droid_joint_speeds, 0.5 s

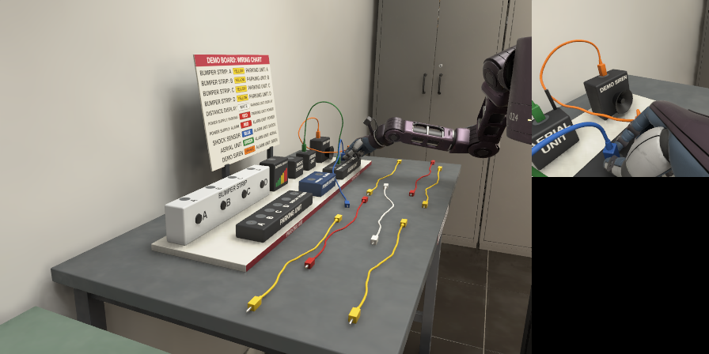R joints 155 141 -146 106 9 -54 108, 370 -560 63, 75 -6 -66, -9 -100 -2, 1, tips 14 29 104, 14 47 105, 6 38 53, -9 36 47, -18 35 43. Torso joints 675. Base. Camera 737 931 396, -6 -96 -26, -100 6 -1

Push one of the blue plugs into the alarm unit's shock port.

[-0.10, -0.08, 0.01, 0.06, 0.00, 0.00, 0.13, 0.89, -0.006, -0.073, 0.032, -0.013, 0.074, 0.038, 0.000, 0.000, 0.000, 0.000, 0.000, 0.000, 0.000, 0.000, 0.000, 0.001, 0.000, 0.000, 0.000]
